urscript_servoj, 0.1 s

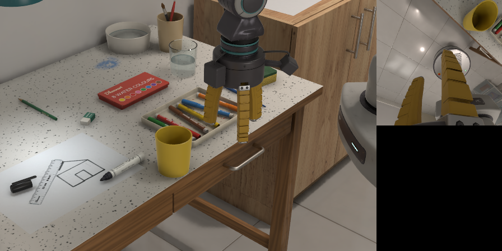R joints -22 26 111 44 15, 415 143 199, -1 0 -100, 11 -99 0, 71. Torso joints 474. Camera 565 1096 778, -6 -85 -52, -100 6 1
servoj([-0.3801, 0.4472, 1.9317, 0.7728, 0.2682])
rq_move(77)
set_torso([0.474])

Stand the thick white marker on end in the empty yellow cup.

servoj([-0.2926, 0.5407, 1.8203, 0.7819, 0.1022])
rq_move(124)
